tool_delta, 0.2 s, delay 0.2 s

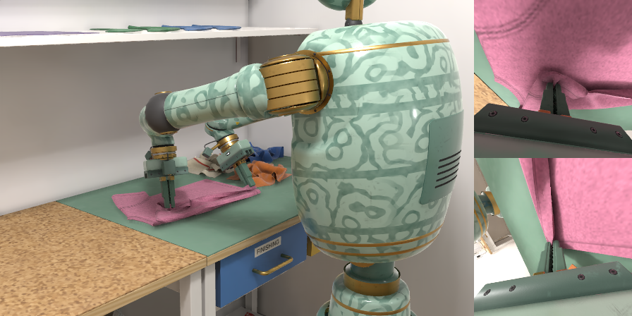R 38 485 1627, 45 80 -39, -61 60 52, 3. L -180 488 1454, 11 96 -25, 93 -1 37, 3. Base. Camera 1312, 0 24 97, 100 0 0

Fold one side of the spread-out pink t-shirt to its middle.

R500500499501500500497 L498498503500499500497 B500500500
